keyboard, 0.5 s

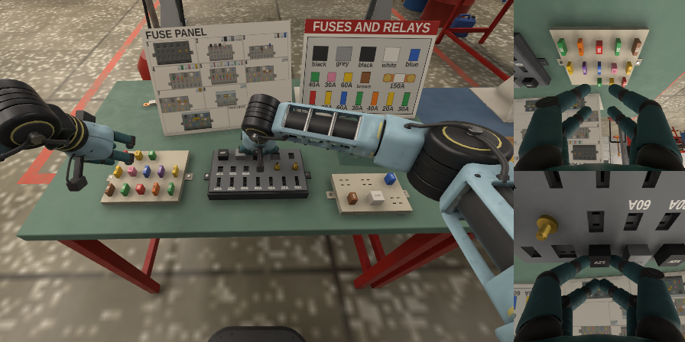R 4 474 466, -3 86 50, -100 -1 -3, 23, tips 19 -19 130, 19 20 131, -19 6 126, -19 -6 126. L -307 381 351, 0 87 50, -100 0 -1, 23, tips 19 20 131, 19 -19 131, -19 -19 131, -19 20 131. Base. Head 0 52. Camera 540, 0 78 62, 100 0 0

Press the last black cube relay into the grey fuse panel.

R> z16 thumb 1 -9 2 index 0 8 1 middle 0 19 4 ring 0 -21 4
